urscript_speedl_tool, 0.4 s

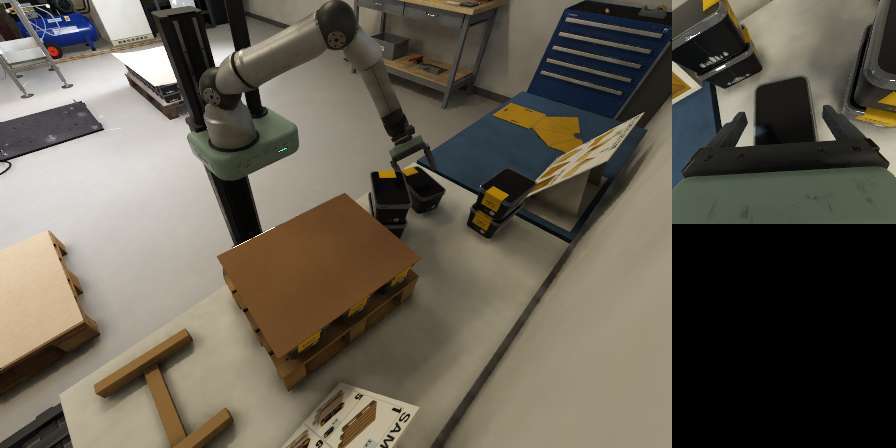R 286 630 832, 45 70 -56, -88 22 -42, 110. Base. Camera 1484, 0 73 69, 100 0 0

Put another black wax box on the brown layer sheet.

speedl(in_tool([-0.043, -0.016, 0.053, -0.13, -0.02, -0.12]), a=5)
rq_move(0)
set_base([0.000, 0.000, 0.000])
